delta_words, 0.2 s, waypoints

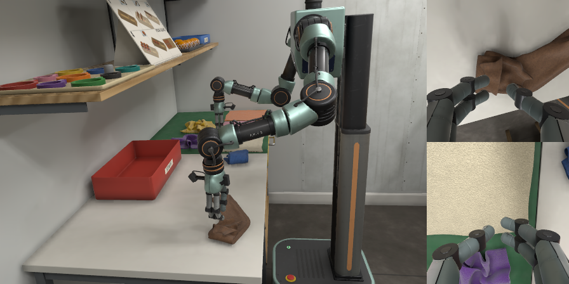R 1 526 1741, 0 100 0, -17 0 -99, 8, tips 0 -13 145, 12 12 147, -12 11 146. L -19 541 929, 6 99 12, 40 -14 91, 22, tips 0 20 146, 12 -19 146, -12 -19 147. Base. Camera 630, -2 32 95, 100 7 0

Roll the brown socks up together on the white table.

R right 0 close 1t500499501i500500499m500500500 L left 1 down 9 near 10 tipaway 1 open 1t500501499i500500500m500499500
